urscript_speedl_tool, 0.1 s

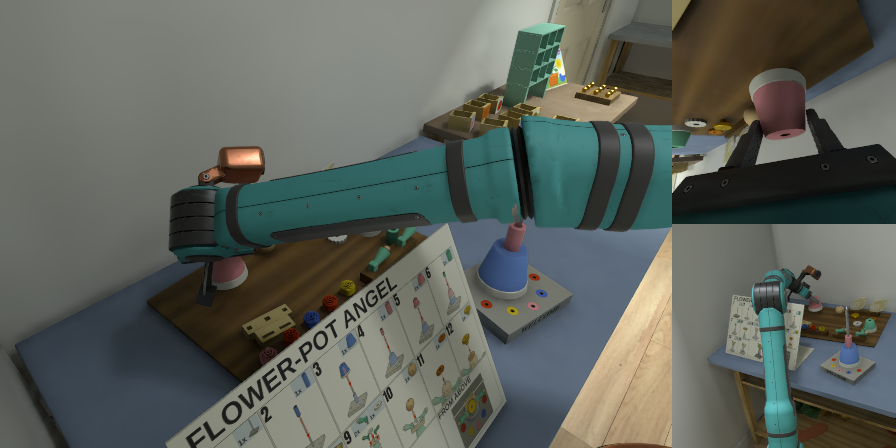R -198 485 590, -16 74 65, -97 0 -23, 58. Base. Camera 586, 0 58 81, 100 -1 0

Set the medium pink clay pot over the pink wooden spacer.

speedl(in_tool([-0.078, -0.186, -0.134, 0.00, 0.00, 0.00]), a=5)
rq_move(137)
set_base([0.000, 0.000, 0.00])
